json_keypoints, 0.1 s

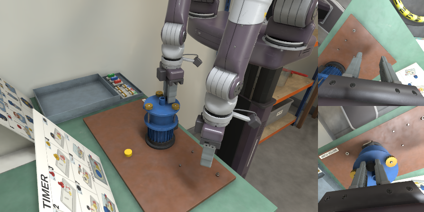R 356 7 203, 0 0 -100, 22 98 0, 23. L 415 269 179, 1 0 -100, 81 58 0, 46. Base. Camera 784 547 639, -48 -67 -57, -83 56 3
{"right": {"points": [356.2, 7.0, 322.6, 351.5, -14.2, 202.6, 360.9, 27.6, 202.6]}, "left": {"points": [414.5, 268.5, 298.5, 442.0, 287.8, 178.7, 388.2, 249.4, 178.4]}, "base": [0.0, 0.0, 0.000]}

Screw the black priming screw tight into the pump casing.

{"right": {"points": [356.3, 7.3, 322.7, 350.5, -1.4, 202.8, 361.7, 15.2, 202.7]}, "left": {"points": [414.4, 268.6, 298.5, 441.9, 288.0, 178.7, 388.1, 249.6, 178.4]}, "base": [0.1, 0.1, 0.000]}
